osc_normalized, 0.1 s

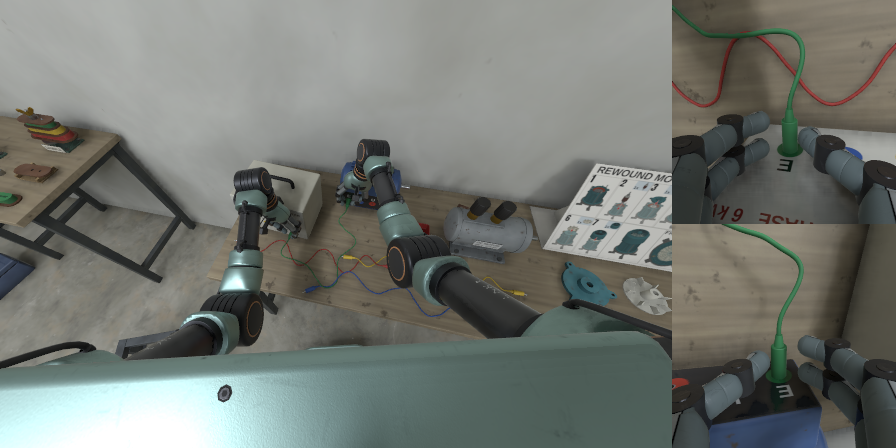R 631 -74 92, 8 23 -97, 17 96 24, 21, tips 0 -20 145, 12 18 146, -12 18 147. L 525 131 77, -4 -21 -98, 41 89 -21, 21, tips 0 20 146, 12 -19 147, -12 -19 147. Base. Camera 125 -4 742, 54 -3 -84, -5 -100 0

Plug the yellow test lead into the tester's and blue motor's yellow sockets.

[-0.030, 0.008, 0.037, 0.000, 0.000, 0.000, 0.66, 0.000, 0.000, 0.000, 0.000, 0.000, 0.000, 0.000, 0.000, 0.000, -0.030, 0.011, 0.035, 0.016, -0.004, 0.001, 0.66, 0.000, 0.000, 0.000, 0.000, 0.000, 0.000, 0.000, 0.000, 0.000, 0.000, 0.000, 0.000]
